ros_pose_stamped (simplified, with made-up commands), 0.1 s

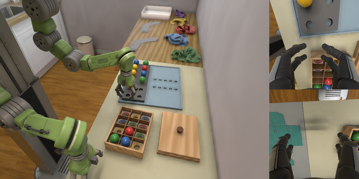R 459 -294 148, 0 0 -100, 0 100 0, 126, tips 18 -74 147, 18 74 147, -18 74 147, -18 -74 147. L 474 171 108, -1 -1 -100, 100 -6 -1, 42, tips 19 29 146, 18 -29 147, -18 -29 147, -18 29 147. Base. Camera 679 -494 784, -17 72 -67, 97 23 0
right_pose: {position: {x: 0.4591, y: -0.2936, z: 0.1475}, orientation: {x: 0.000, y: -1.000, z: -0.001, w: 0.001}}
right_gripper: {position: 0.1261}
right_thumb: {thumb_x: 0.0184, thumb_y: -0.0738, thumb_z: 0.1467}
right_index: {index_x: 0.0184, index_y: 0.0736, index_z: 0.1467}
right_middle: {middle_x: -0.0184, middle_y: 0.0736, middle_z: 0.1467}
right_ring: {ring_x: -0.0184, ring_y: -0.0736, ring_z: 0.1467}
left_pose: {position: {x: 0.4742, y: 0.1713, z: 0.1083}, orientation: {x: 0.728, y: 0.685, z: -0.005, w: 0.001}}
left_gripper: {position: 0.0422}
left_thumb: {thumb_x: 0.0190, thumb_y: 0.0288, thumb_z: 0.1462}
left_index: {index_x: 0.0184, index_y: -0.0294, index_z: 0.1467}
left_middle: {middle_x: -0.0184, middle_y: -0.0292, middle_z: 0.1468}
left_ring: {ring_x: -0.0184, ring_y: 0.0288, ring_z: 0.1467}
base: {forward: 0.0000, left: 0.0000, turn_left: 0.000}

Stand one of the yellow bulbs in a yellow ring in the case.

right_pose: {position: {x: 0.4592, y: -0.2935, z: 0.1475}, orientation: {x: 0.000, y: -1.000, z: 0.000, w: 0.000}}
left_pose: {position: {x: 0.4697, y: 0.2243, z: 0.1069}, orientation: {x: 0.728, y: 0.685, z: -0.003, w: -0.002}}
left_gripper: {position: 0.0420}
left_index: {index_x: 0.0184, index_y: -0.0298, index_z: 0.1469}
left_middle: {middle_x: -0.0184, middle_y: -0.0291, middle_z: 0.1469}
left_ring: {ring_x: -0.0184, ring_y: 0.0287, ring_z: 0.1467}
